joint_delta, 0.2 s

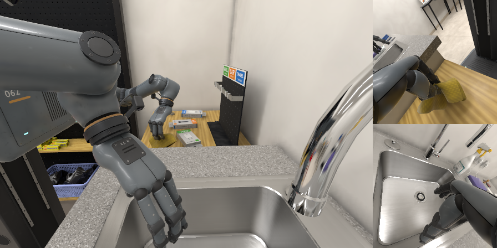R joints 110 89 -105 117 -108 75 -93, 521 -262 192, 0 0 -100, 82 -57 0, 96, tips 17 -13 122, 29 106 123, 6 107 125, -18 107 121. L joints 21 56 -14 122 101 -94 -57, 432 186 94, -1 0 -100, 31 95 -1, 0, tips 16 -35 124, 24 -52 125, 6 -53 125, -13 -48 121. Torso joints 595. Base. Camera 593 -466 440, -5 92 -40, 100 5 0

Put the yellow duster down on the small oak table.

L475488471486459526466499t505466484i498521490m500511494r500500500 B500500500
